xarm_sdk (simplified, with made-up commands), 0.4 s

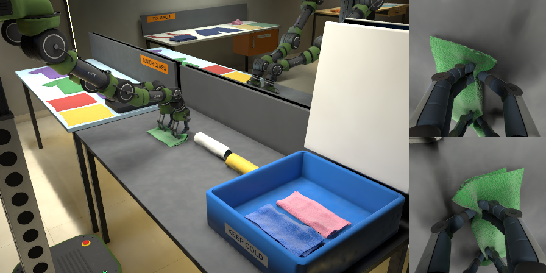R 692 -53 819, -22 0 -98, -98 1 22, 4, tips 0 -11 144, 12 8 146, -12 12 145. L 687 81 820, -22 0 -98, 98 -1 -22, 1, tips 0 8 144, 12 -13 147, -12 -8 146. Base. Camera -228 -1593 1644, 52 74 -42, 81 -59 -4
right.set_servo_cartesian([692.2, -52.9, 819.0, 167.4, -0.3, -90.3])
right.set_gripper_position(25)
right.move_thumb(0.0, -10.7, 144.2)
right.move_index(11.5, 8.4, 145.7)
right.move_middle(-11.5, 11.9, 144.9)
left.set_servo_cartesian([687.2, 80.6, 820.2, -167.5, 0.1, 89.7])
left.set_gripper_position(7)
left.move_thumb(0.0, 7.6, 143.9)
left.move_index(11.5, -12.6, 147.5)
left.move_middle(-11.5, -8.5, 146.2)
base.move(0.0, 0.0, 0.0)

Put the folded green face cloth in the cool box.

right.set_servo_cartesian([691.9, -53.5, 825.5, 167.5, -0.4, -90.3])
right.set_gripper_position(0)
right.move_thumb(0.0, 11.4, 132.2)
right.move_index(11.5, -9.6, 137.1)
right.move_middle(-11.5, -5.8, 137.6)
left.set_servo_cartesian([685.8, 80.7, 825.8, -168.0, 0.1, 89.7])
left.set_gripper_position(1)
left.move_thumb(0.0, -15.0, 131.2)
left.move_index(11.5, 9.2, 137.7)
left.move_middle(-11.5, 10.2, 137.2)
